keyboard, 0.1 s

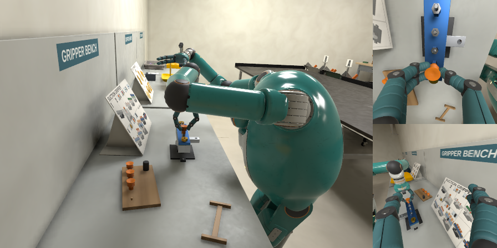R -67 159 1318, -41 13 -90, -91 -3 41, 126, tips 0 -75 146, 12 74 147, -12 74 147. L 14 386 1000, -5 100 -4, 100 5 7, 17, tips 0 15 144, 12 -17 145, -12 -19 146. Base. Camera 536, 2 35 94, 100 -5 0

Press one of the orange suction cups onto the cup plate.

L> r3 x15
